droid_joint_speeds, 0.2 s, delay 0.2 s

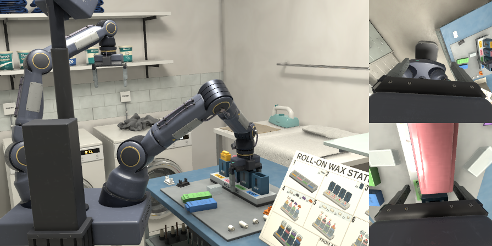R joints -79 -36 -121 96 -53 57 -55, 262 -591 46, 0 0 -100, 50 -86 0, 110. L joints -50 34 2 49 -14 113 48, 374 -55 457, 0 0 -100, 0 -100 0, 110. Torso joints 576. Base. Camera -1294 -471 622, 98 7 -20, 6 -100 -4

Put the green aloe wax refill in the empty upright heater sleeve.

[0.06, 0.09, 0.09, -0.01, 0.09, 0.08, -0.05, 0.00, 0.00, 0.00, 0.00, 0.00, 0.00, 0.00, 0.00, 0.00, 0.000, 0.000, 0.000, 0.00]
